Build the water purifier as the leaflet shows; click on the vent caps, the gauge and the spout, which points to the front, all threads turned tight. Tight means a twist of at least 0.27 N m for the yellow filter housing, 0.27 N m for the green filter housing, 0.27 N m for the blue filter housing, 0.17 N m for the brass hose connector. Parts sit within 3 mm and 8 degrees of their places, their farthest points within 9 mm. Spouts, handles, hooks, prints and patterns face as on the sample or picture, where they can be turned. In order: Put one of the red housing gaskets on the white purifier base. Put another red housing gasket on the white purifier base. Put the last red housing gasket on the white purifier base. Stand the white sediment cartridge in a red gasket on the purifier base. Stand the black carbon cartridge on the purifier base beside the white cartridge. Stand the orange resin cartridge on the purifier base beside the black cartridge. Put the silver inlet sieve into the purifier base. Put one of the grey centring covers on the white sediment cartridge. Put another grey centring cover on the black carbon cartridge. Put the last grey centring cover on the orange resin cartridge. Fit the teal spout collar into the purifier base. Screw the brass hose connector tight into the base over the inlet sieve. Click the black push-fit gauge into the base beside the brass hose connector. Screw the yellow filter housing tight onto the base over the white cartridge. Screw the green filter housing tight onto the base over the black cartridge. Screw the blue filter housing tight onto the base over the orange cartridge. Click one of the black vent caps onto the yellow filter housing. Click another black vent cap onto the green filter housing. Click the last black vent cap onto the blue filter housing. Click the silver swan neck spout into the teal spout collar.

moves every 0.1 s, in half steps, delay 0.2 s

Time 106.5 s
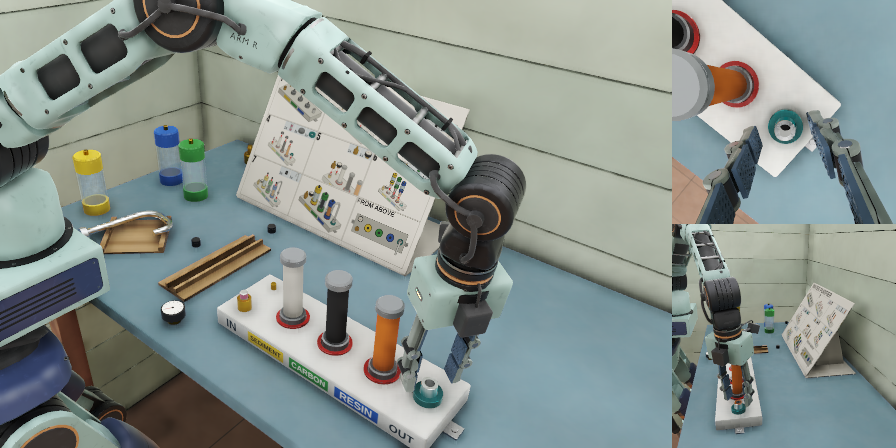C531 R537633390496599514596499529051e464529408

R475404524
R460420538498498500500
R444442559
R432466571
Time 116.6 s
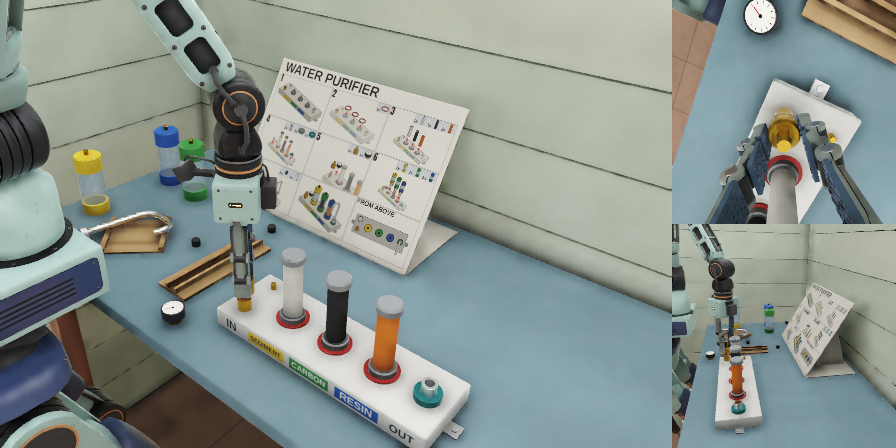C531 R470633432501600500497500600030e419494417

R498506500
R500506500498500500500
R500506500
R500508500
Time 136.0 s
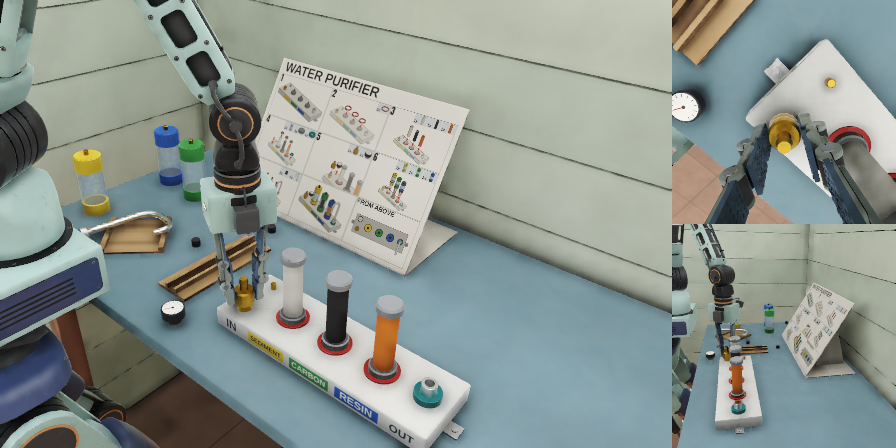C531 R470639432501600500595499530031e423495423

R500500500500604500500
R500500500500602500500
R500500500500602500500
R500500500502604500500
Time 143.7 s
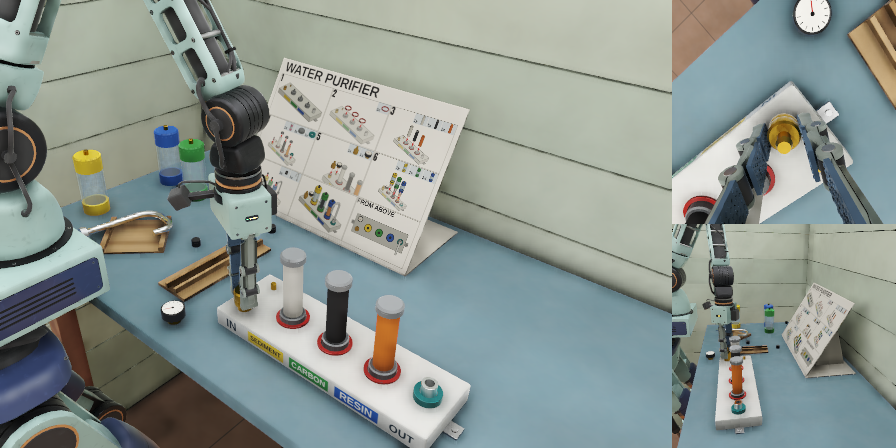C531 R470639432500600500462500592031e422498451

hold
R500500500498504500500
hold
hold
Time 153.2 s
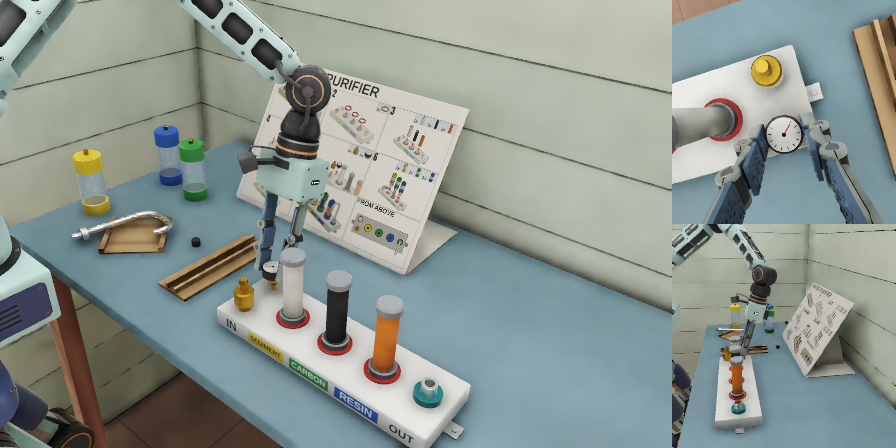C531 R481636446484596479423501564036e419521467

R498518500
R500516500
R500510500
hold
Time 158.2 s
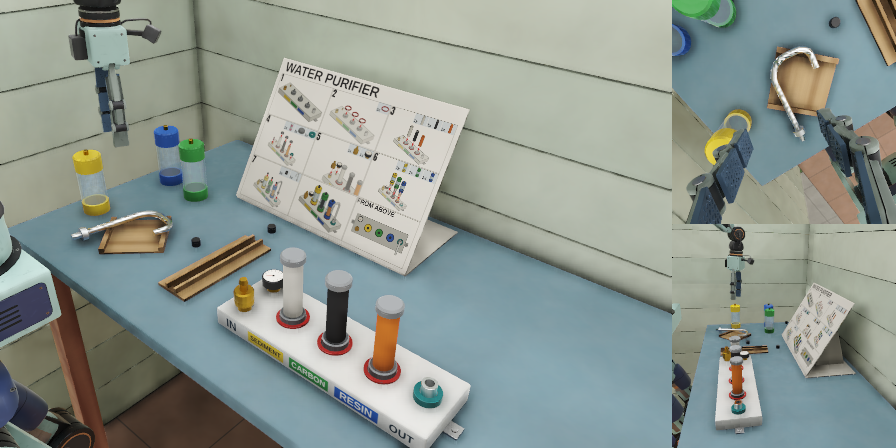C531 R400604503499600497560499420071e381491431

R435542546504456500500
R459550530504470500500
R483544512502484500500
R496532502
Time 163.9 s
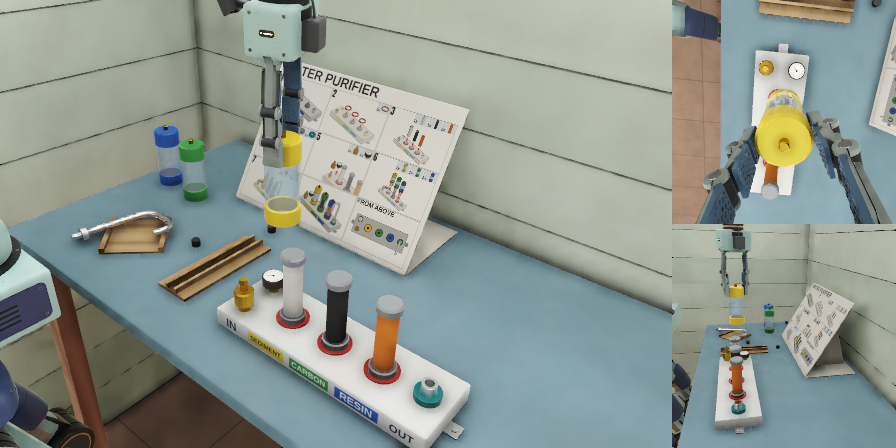C531 R486579432500600501528499596051e401492422

R500522500
R500508502
hold
hold
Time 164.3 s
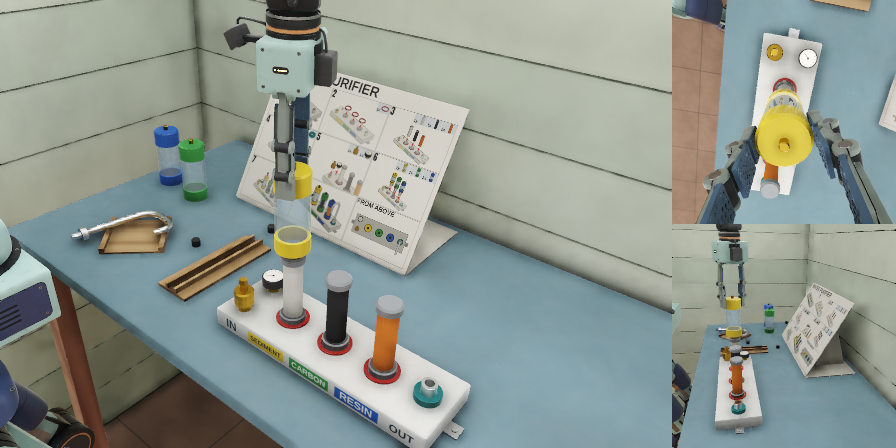C531 R489586427501600501523499597051e404493424

R500502502
R500504502500500502500
R500506502
R500506500
R500508500
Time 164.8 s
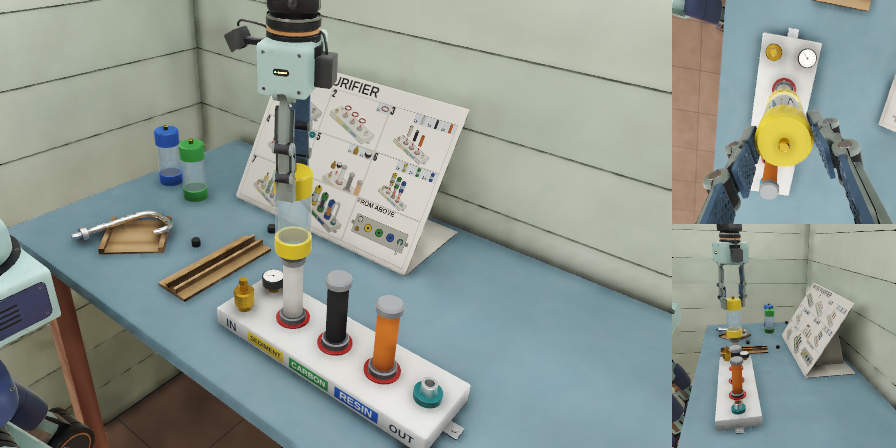C531 R489587427500600501523499597051e405493424

R500514500
R500528500
R500540500
R500556500
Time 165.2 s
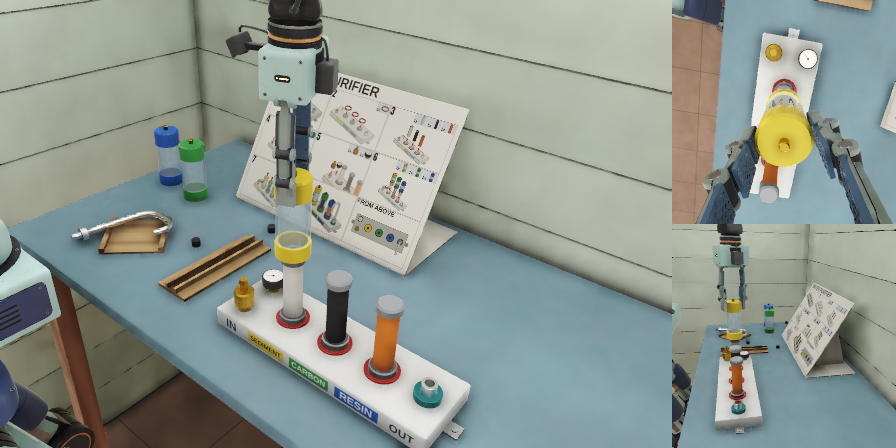C531 R489590427500600501523499597051e406494425

R500570500
R500574500
R500570500
R500558500
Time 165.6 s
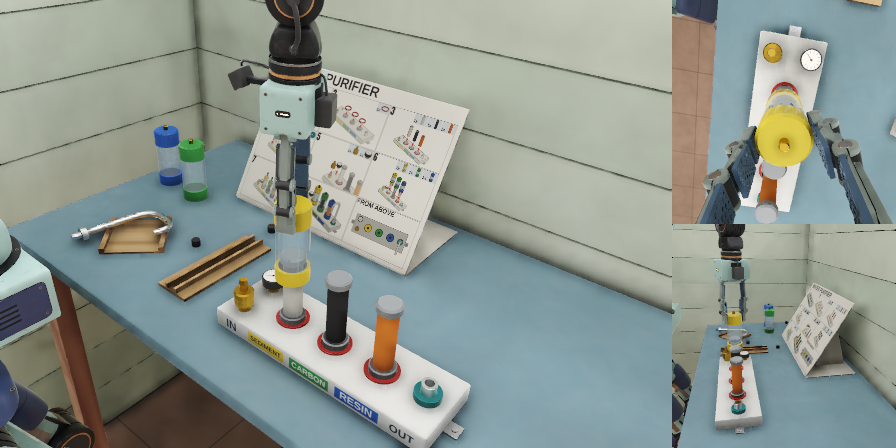C531 R489603428500600501523499597051e411496428

R500544500
R500526500e511504495
R500512500
hold
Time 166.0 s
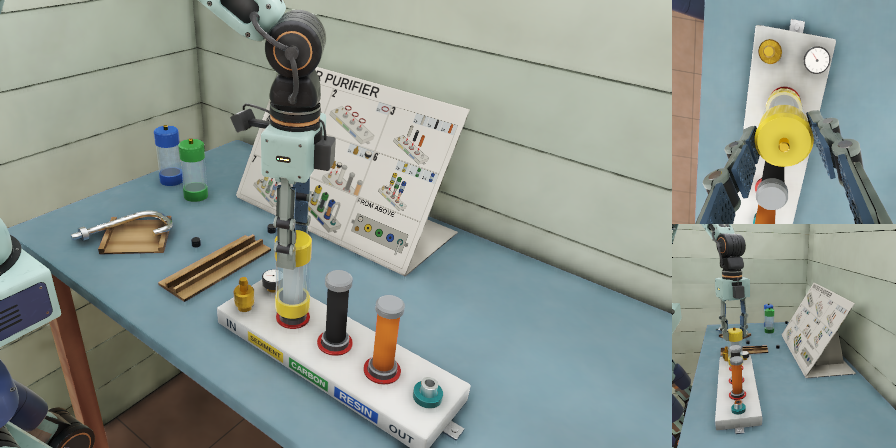C531 R489615428500600501523500597051e416498429

hold
R500504500500546498500
R500502500500592498500
R500502500500608500500
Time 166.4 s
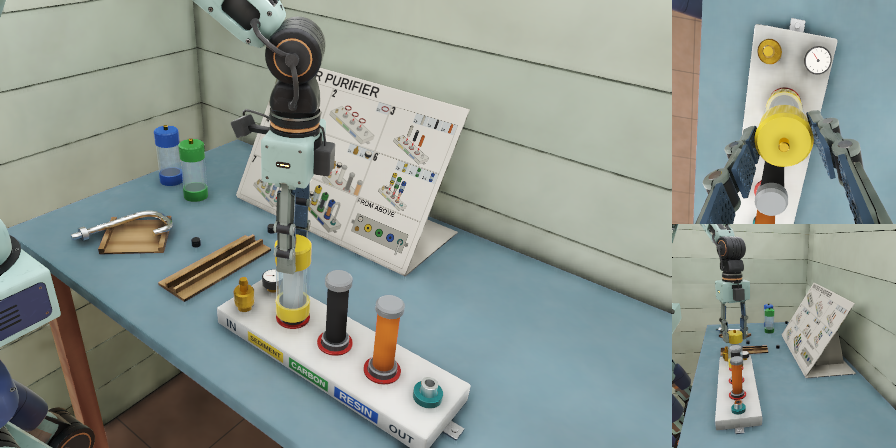C531 R489616427500600500523500597051e416498429

R500502500500608500500e497506528
R500502500500612500500
R502502500500610500500
R502502500500608500500
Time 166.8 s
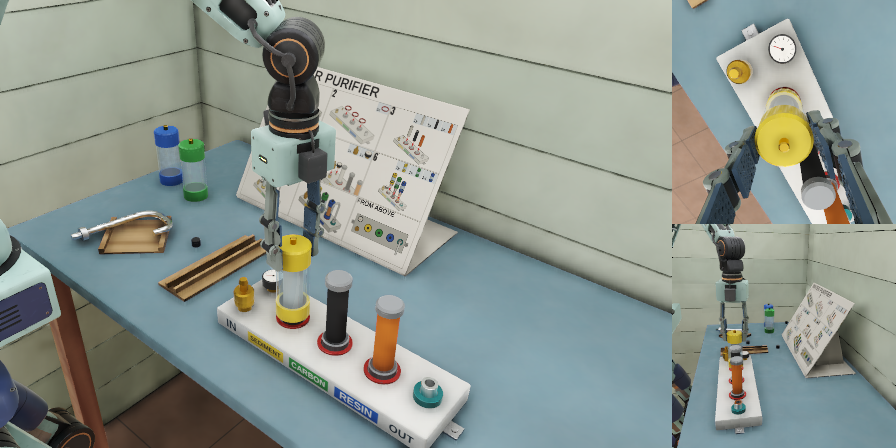C531 R489616428501600501582499557051e415499433

R500502500500608500500e497510534
R500502500500610498500
R500502500500610500500
R502502498500610500500e498518542
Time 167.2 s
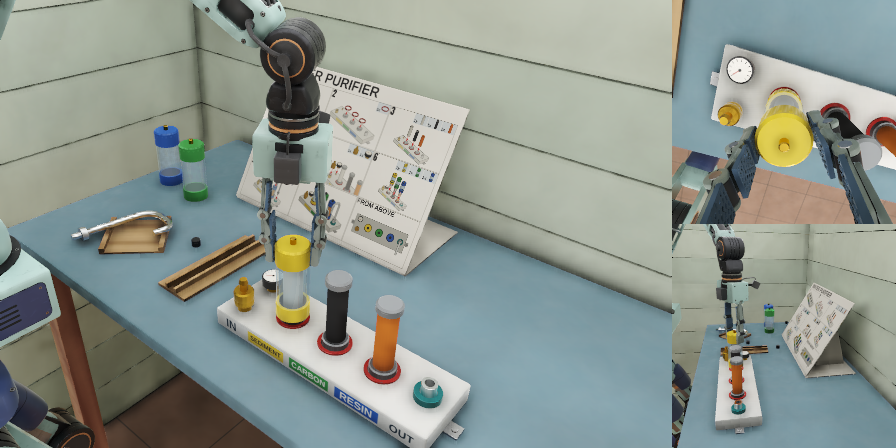C531 R490616428501600501598499479051e414501439

R500502498500610500500
R500502498500610500500
R500502498500610500500e499526548
R500502498500610500500
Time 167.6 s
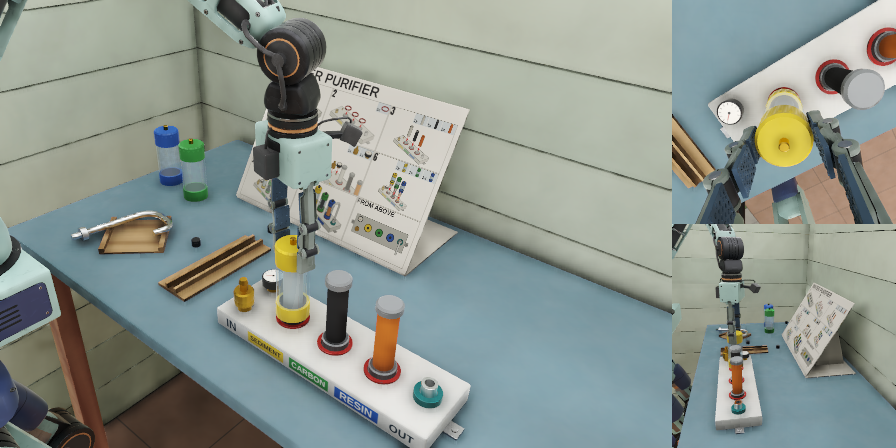C531 R490616428502600500543500410051e414505449

R500502498500610500500
R500502498500612500500e505538551
R500502498500612500500
R500502498500610500500
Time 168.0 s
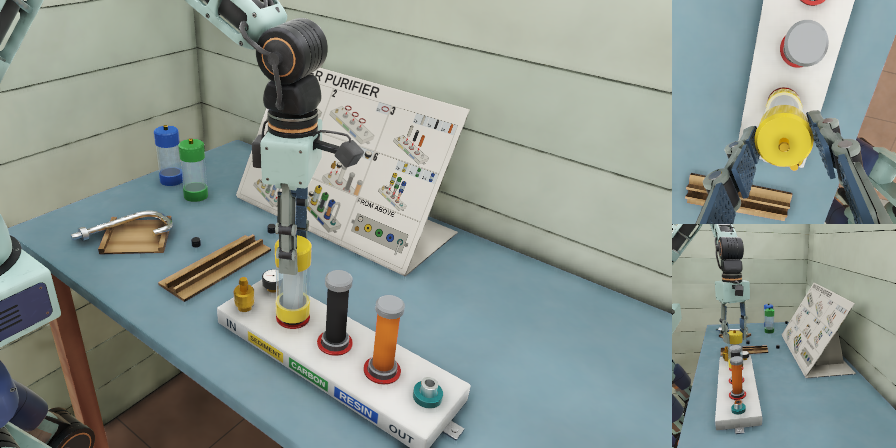C531 R490616427502600500473500404051e414510457

R500502498500610500500e507544547
R500502498500610500500
R500502498498600500500
R500502498498564500500
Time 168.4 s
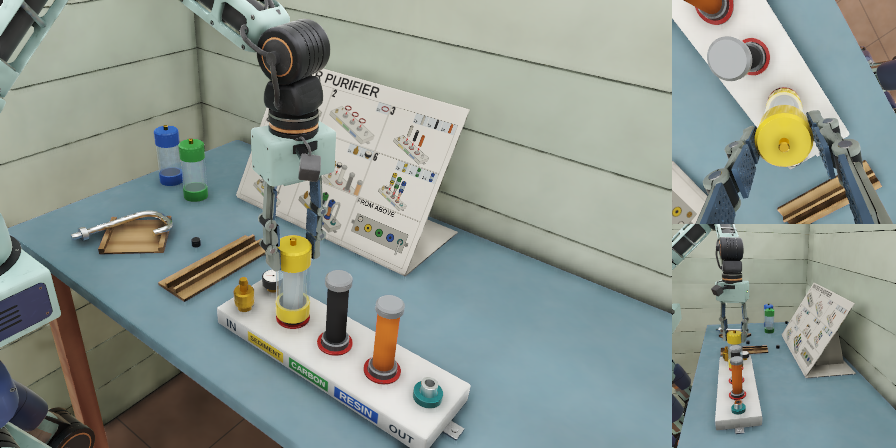C531 R490616427501600500411501455051e415518467

R500502498498524500500
hold
hold
R500502498498502500514
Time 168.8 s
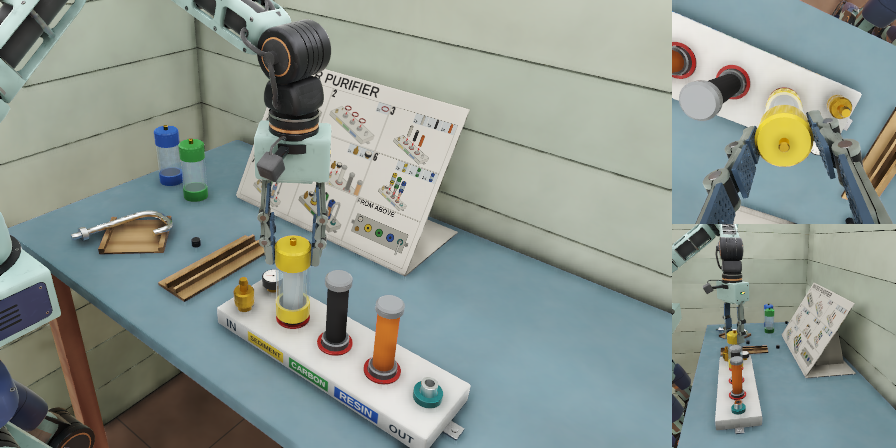C531 R489616427501600500400501501051e416523471

hold
hold
R500500502500500500500
R500498502500476500500e498494496
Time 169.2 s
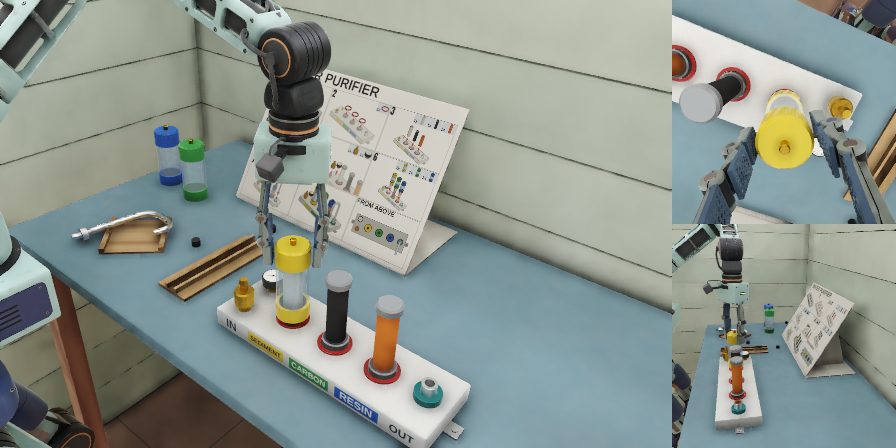C531 R490616427501600499400501502062e416524472

R500498502500434500500
R500498500500404500500
R500498498502394500500e494460459
R500498500502394500500
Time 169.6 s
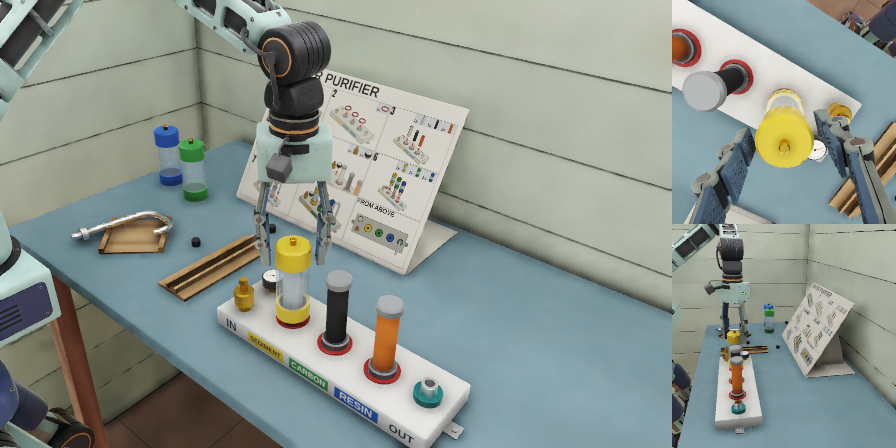C531 R490616427501600499402501479065e416521470

R500498502500394500500
R500498500500394500500e496466459
R500500500500396500500
R502500500500396500500
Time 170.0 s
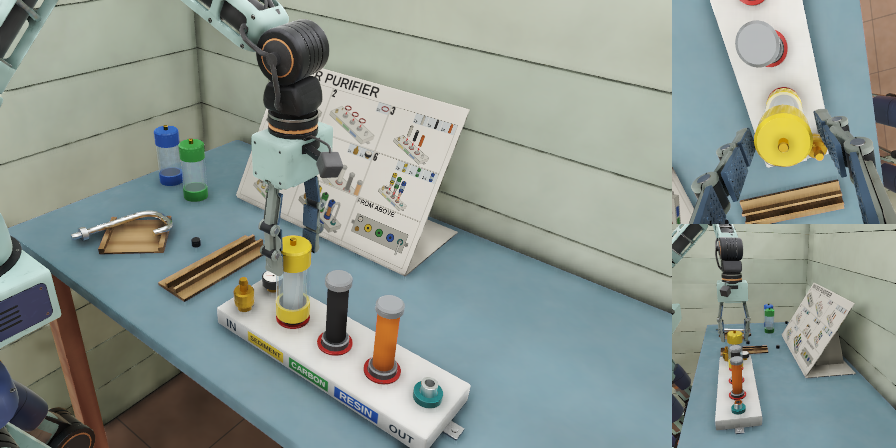C531 R489616427501600500456501410065e414511458

R500500500500394500500
R500500500500394500500e500478462
R500500500500394500500
R500500502500394500500
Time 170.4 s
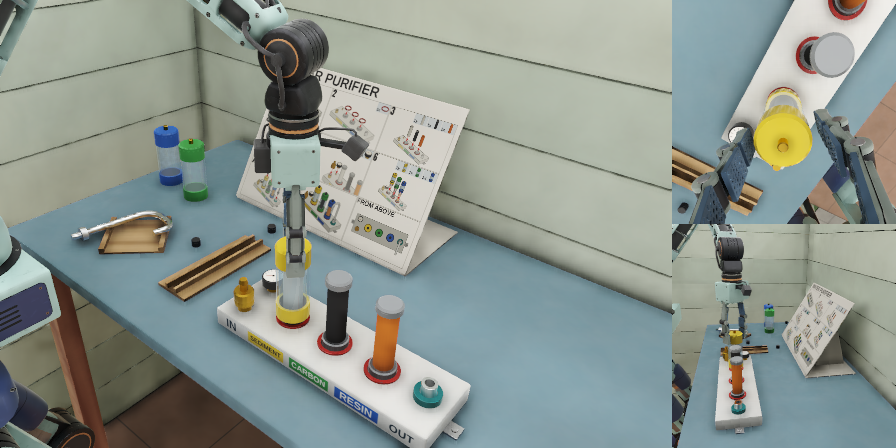C531 R490616427501600500523500403065e414506450

R500500500500394498500
R500500500500394500500e499486468
R500498500500396500500
R500500502500394500500
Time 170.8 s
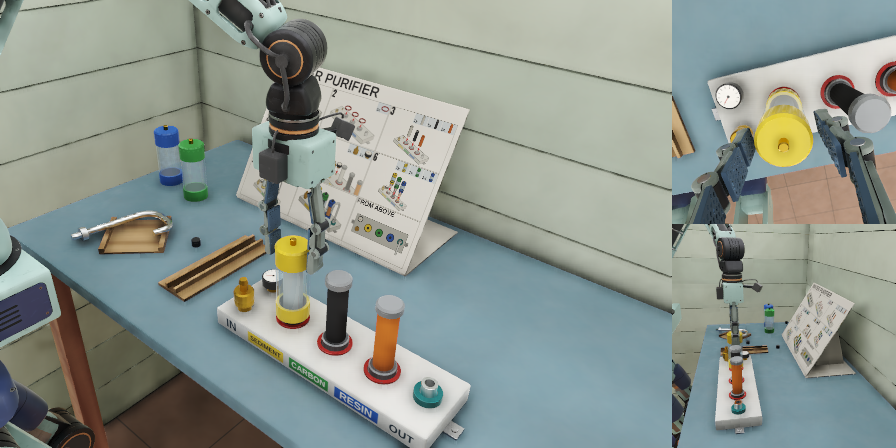C531 R490616427501600501587499450065e414502442

R498500500500394500500
R500500500500396500500e500494478
R500500500500394500500
R500500500500394500500
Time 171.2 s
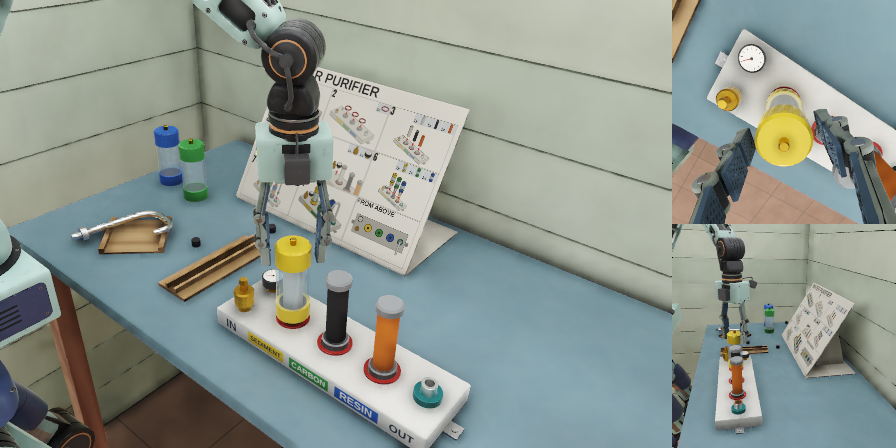C531 R489616428501600501593499536065e415500434

R500500498500394500500
R500500500500420500500
R500500500500462500500
hold
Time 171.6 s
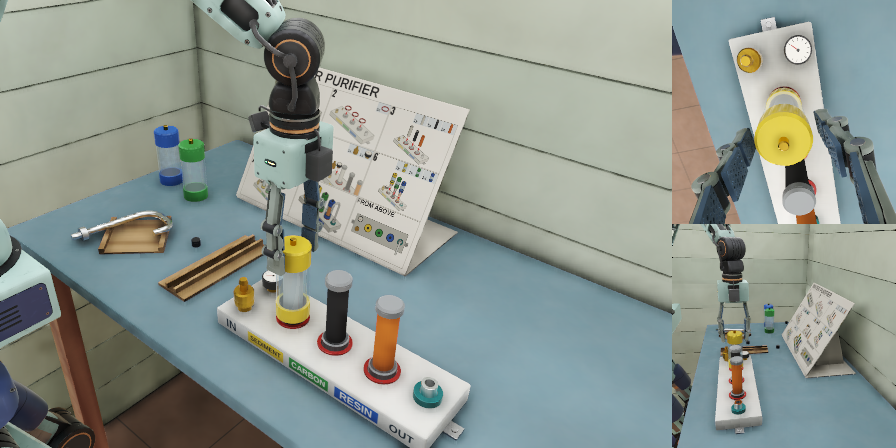C531 R490616427500600500541500591065e416499429

hold
R500500500500500500475
hold
hold
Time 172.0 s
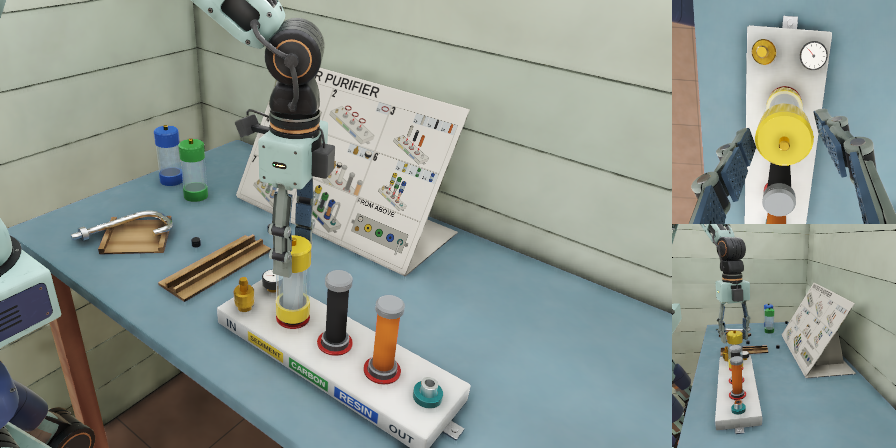C531 R490616427500600500532500595065e416499429

hold
R498500500
hold
R498500500500508500500
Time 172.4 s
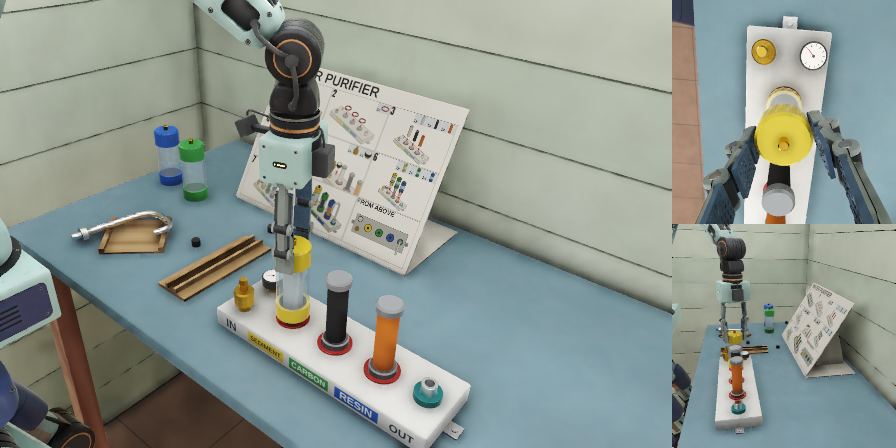C531 R490616427501600500532500595051e416499429

R498500500500546500500e498502516
R498500500500588500500
R498500500500606500500
R498500500500608500500
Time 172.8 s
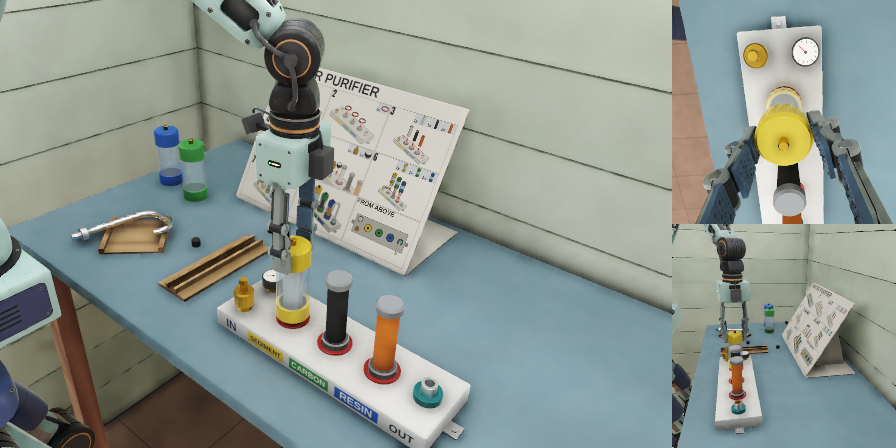C531 R490616427501600500562500579051e415499431

R500500500500608500500e497506528
R500500500500608500500
R500500500500608498500
R500500500500610498500e495512534
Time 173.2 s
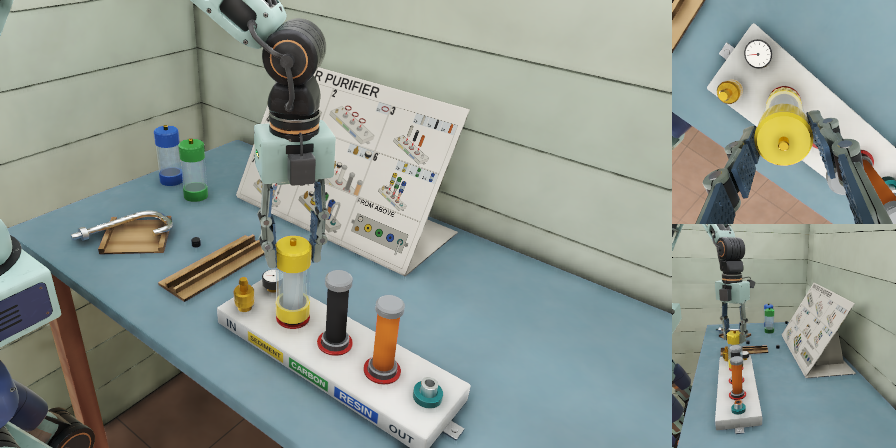C531 R490616427501600500598499519051e415500435

R500500500500608500500
R500500500500606500500
R500500500500608500500e498516542
R500500500500610500500
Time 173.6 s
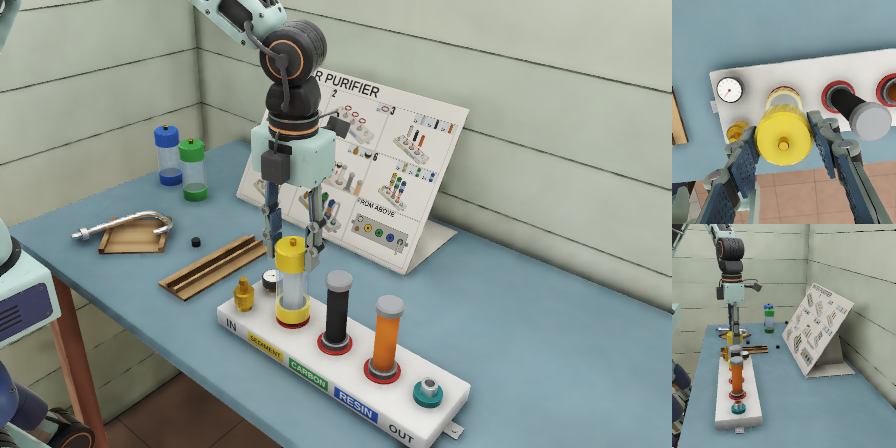C531 R489616427501600501575500434051e414503444

R500502500500610500500
R500502498500608500500e501526544
R500502498500606500500
R500502498500606500500
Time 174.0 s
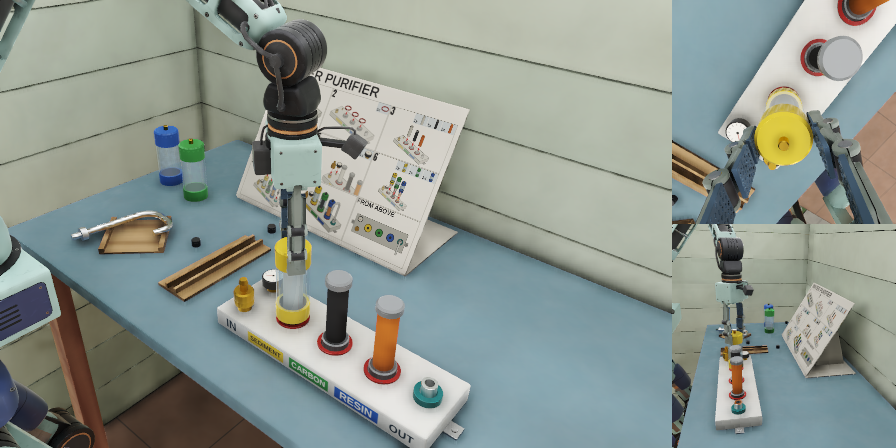C531 R489616428502600500502500400051e414508454

R500502498500608500500e505538547
R500500498500610500500
R500500498500608500500
R500500496500608500500e508542543
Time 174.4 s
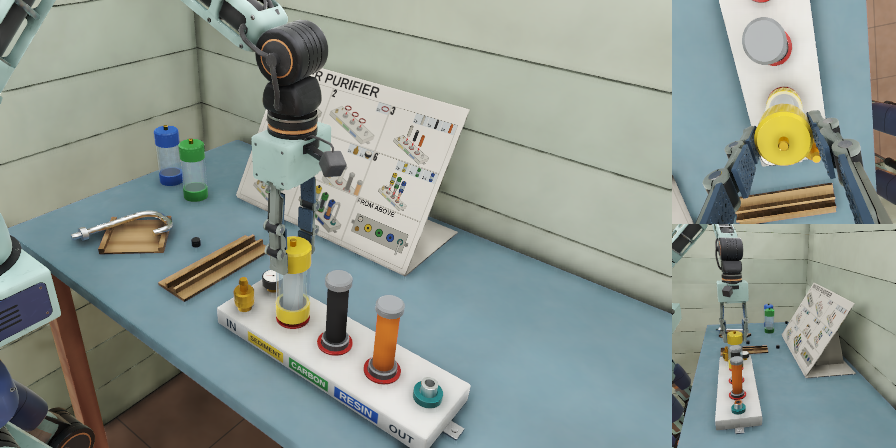C531 R489616428501600500436501423051e414513461

R500500496500610500500
R500500496500602500500
R500500496500562500500
hold
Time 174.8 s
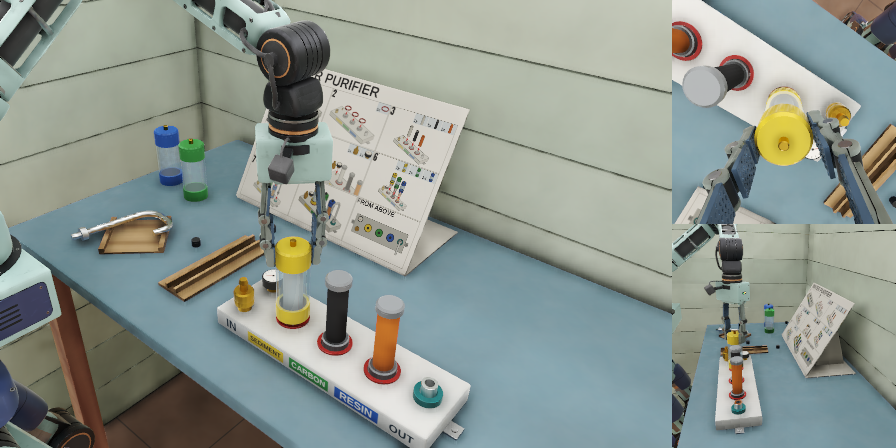C531 R489616428501600500400501501051e416523471

R500500496498504500500
hold
hold
R498500496500498500513
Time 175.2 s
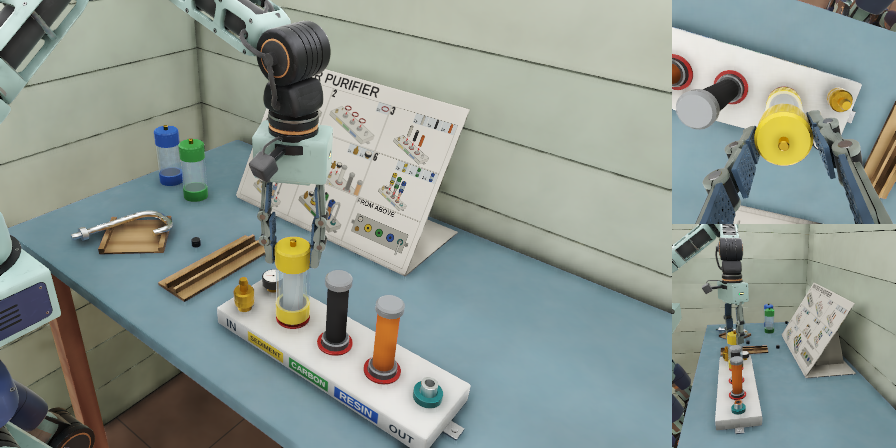C531 R489616428501600500401501512051e416524472

Re502506504
hold
R500502502
R500500502498492500500
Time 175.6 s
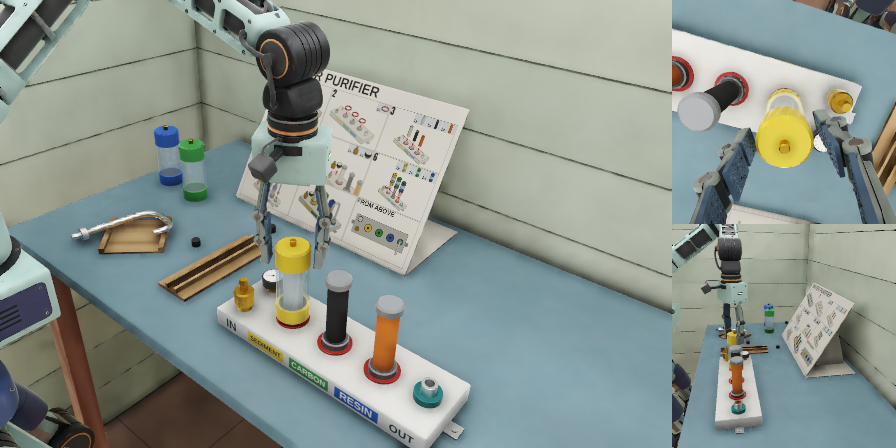C531 R489616427501600500401501512064e417525472

R500500500498454500500
R500500500500414500500
R500500498500398500500
R502500500500392500500e496462461
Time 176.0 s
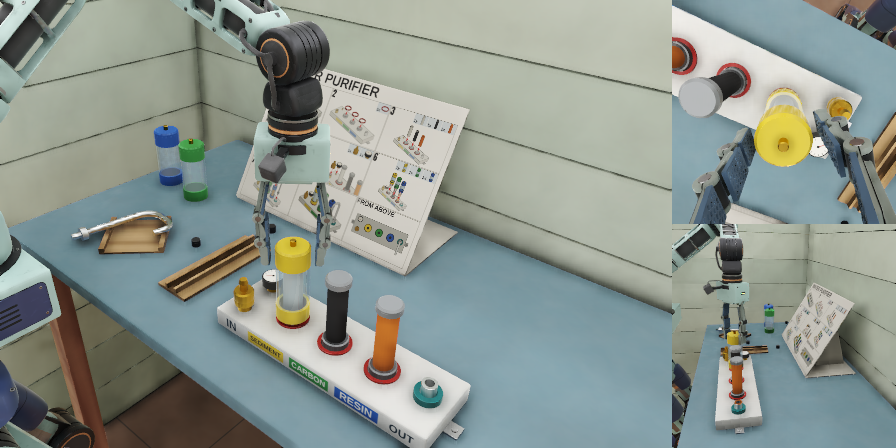C531 R489617427501600499401501488064e416523472

R502500502500392500500
R500500500500392500500
R500500500500390500500e496466457
R500500500500392500500
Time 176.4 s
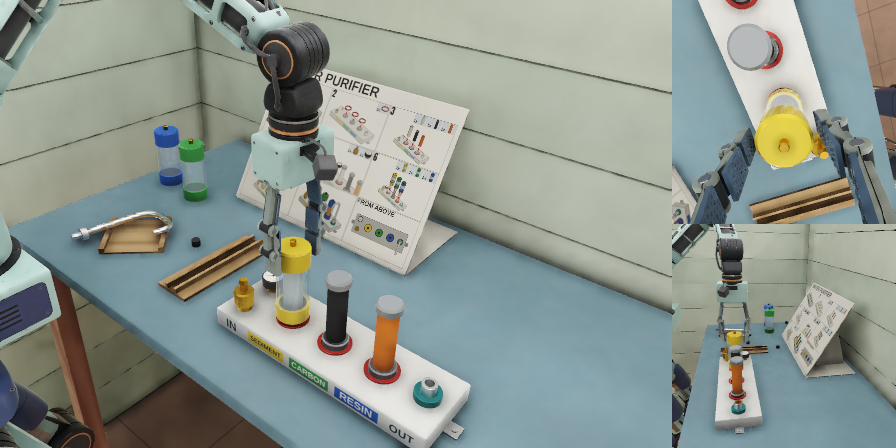C531 R490617428501600500440501420064e415515463

R500500502500392500500
R500498500500390500500e498474458
R500498500500392500500
R500500500500394500500
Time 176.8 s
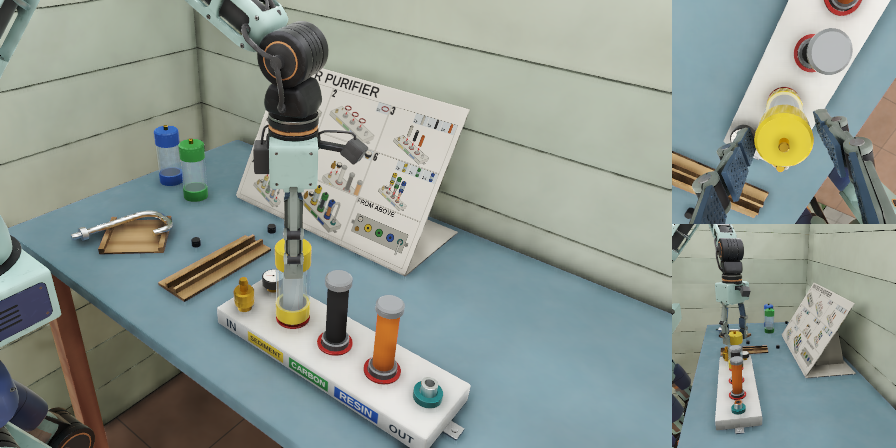C531 R490617427501600501528500404064e414506450

R500500500500392500500
R500500500500392500500e500484466
R500500500500392498500
R500500500500392500500
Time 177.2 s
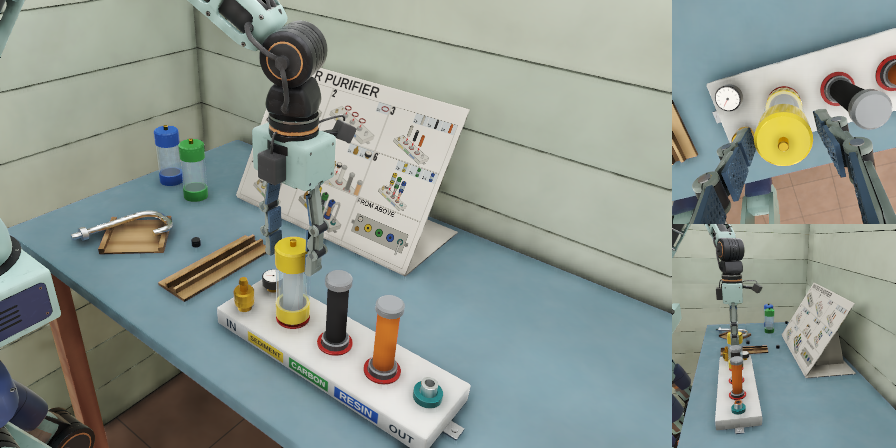C531 R490617427501600501589499455064e415502442

R500498500500392500500
R500500500500394500500e500492476
R498500500500392500500
R498500502500392500500
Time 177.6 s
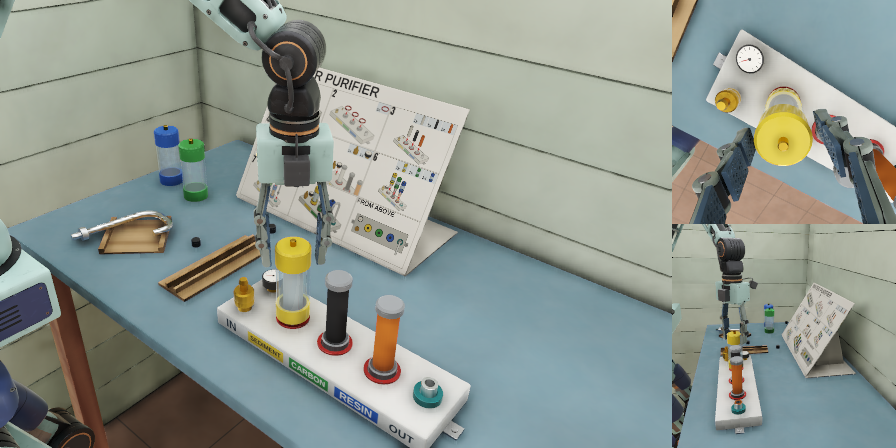C531 R490616428501600501597499524064e415500436

R500500500500392500500
R500500500500400500500
R500500500500438500500
R500500500500478500500
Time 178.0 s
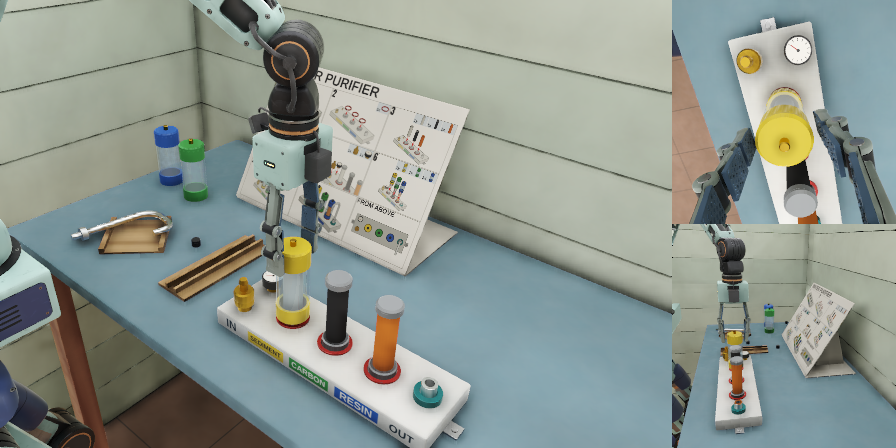C531 R489617427500600500541500591064e416499429

hold
hold
R500500500500502500476
hold
hold
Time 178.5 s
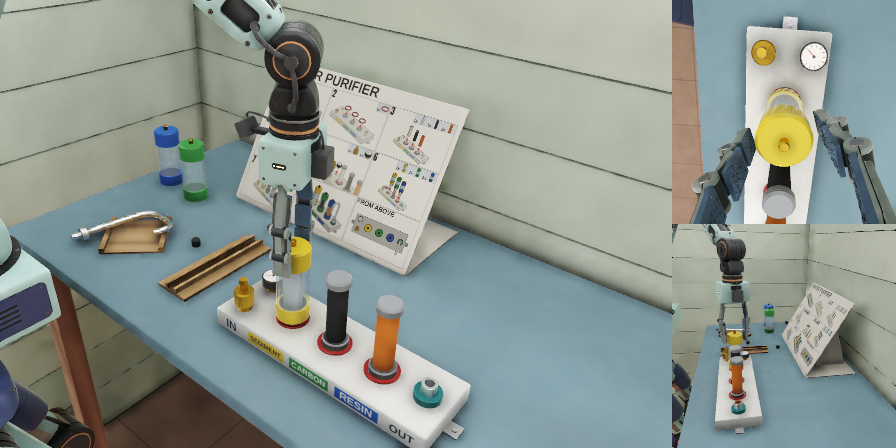C531 R489617427500600500532500595064e416498429

hold
hold
hold
R500500500500506500500
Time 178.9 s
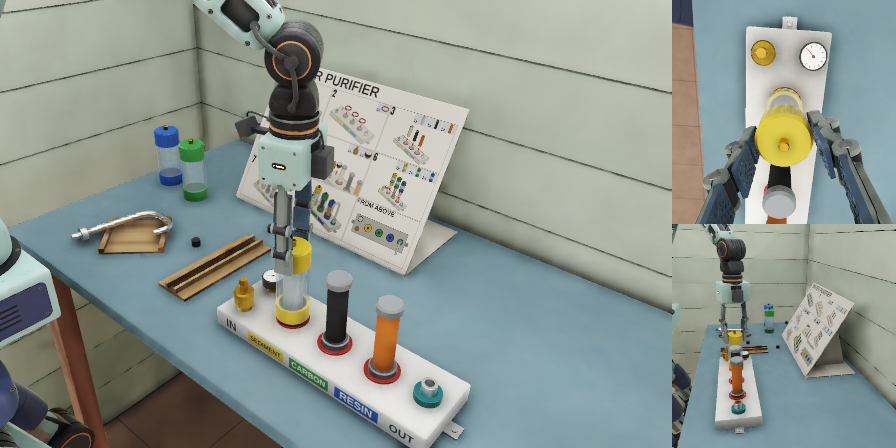C531 R489617428500600500533500594051e416498429

R500500500500542500500e499502514
R500500500500580500500
R500500500500598500500
R500500500500602498500e495506526
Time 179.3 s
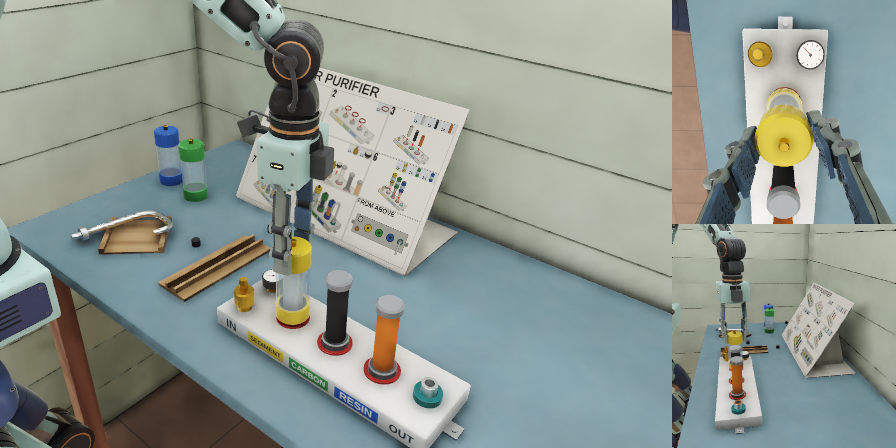C531 R489617428500600500552500585051e416499431

R500500500500602498500
R500500500500602500500
R500500498500602500500
R500500498500602500500e497510532
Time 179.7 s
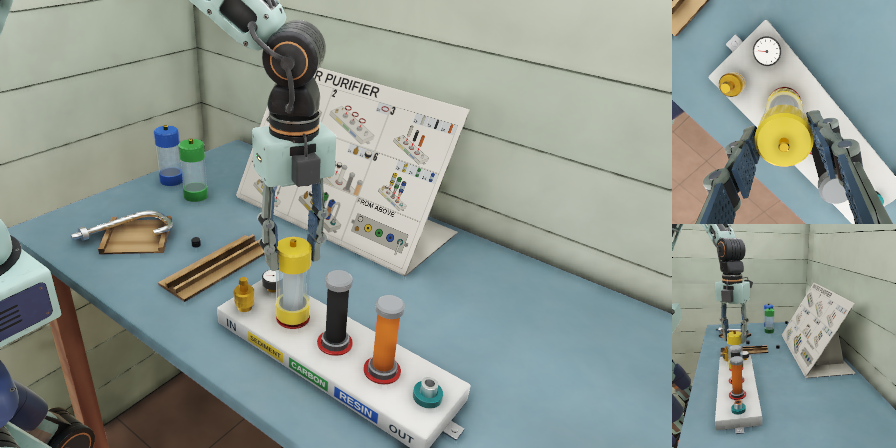C531 R489617428501600500594499535051e415500435

R500500498500602500500
R500500498500600500500
R500500498500598500500
R500500498500600500500e498518542
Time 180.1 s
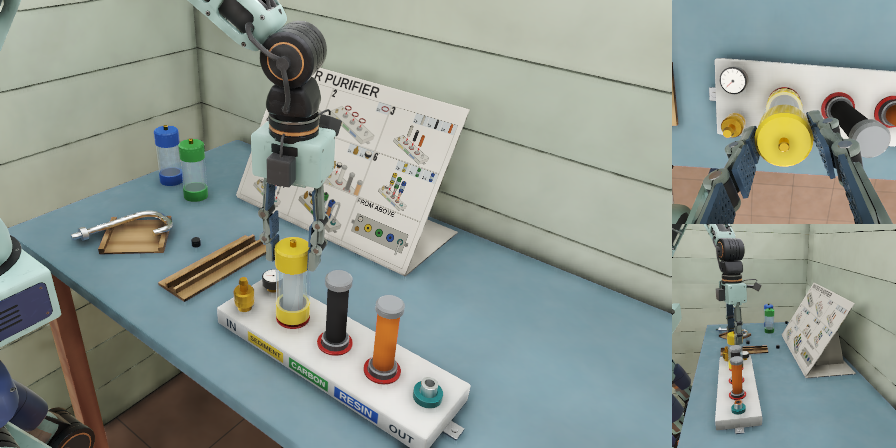C531 R490617428501600501587500451051e415502443

R500500498500602500500
R500500498500602502500
R500500498500602502500
R500500498500600500500e501528544
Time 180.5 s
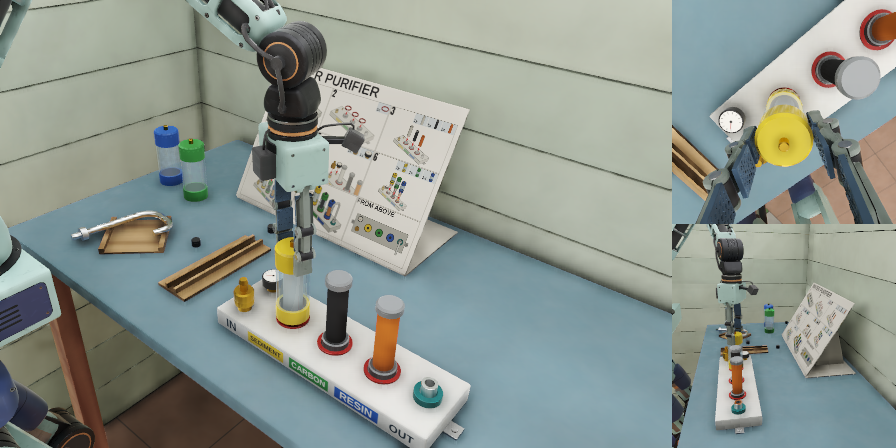C531 R490617428502600501529500404051e414507451

R500500498500600500500
R500500498500600500500
R500500498500600500500e503536545
R500500498500602500500
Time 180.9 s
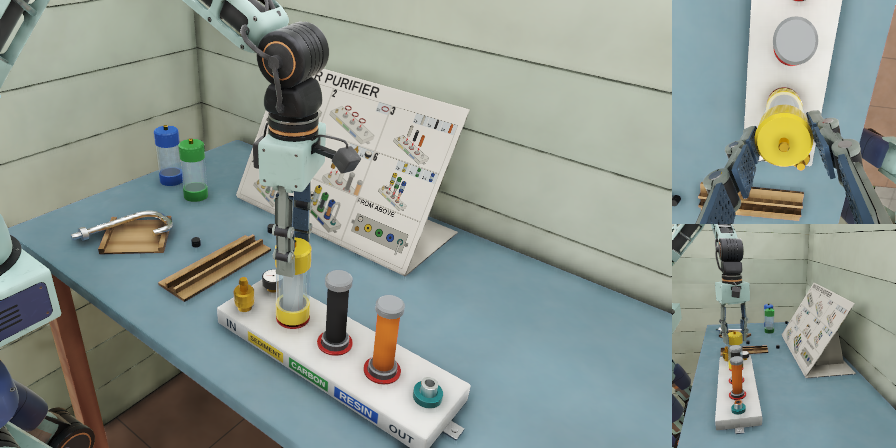C531 R490617427501600500455501411051e415513460

R500500500500602500500
R500500500498602500500
R500500500498600500500e506544539
R500500498500592500500
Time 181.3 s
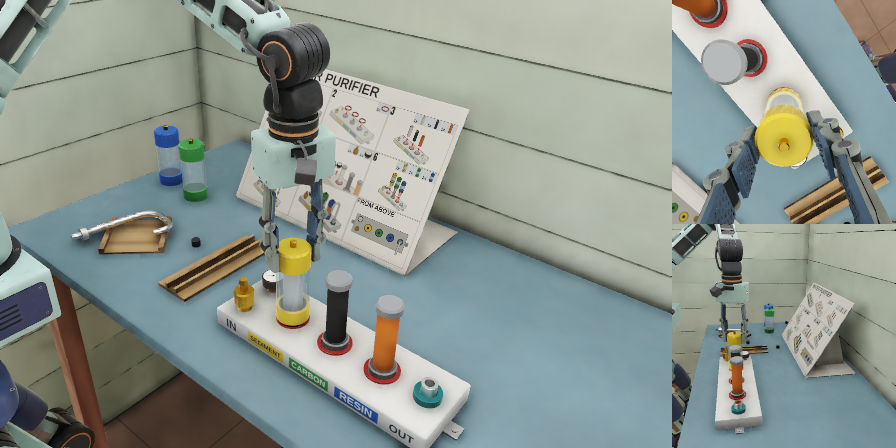C531 R490617427501600500409501459051e416519467

R500500498500560500500
hold
hold
hold
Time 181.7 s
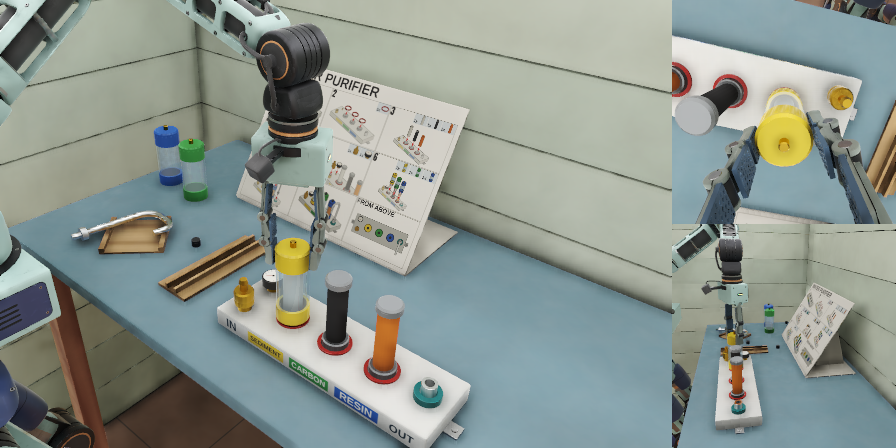C531 R489617427501600500402501522051e417526473

R500500500500500500514
hold
hold
hold
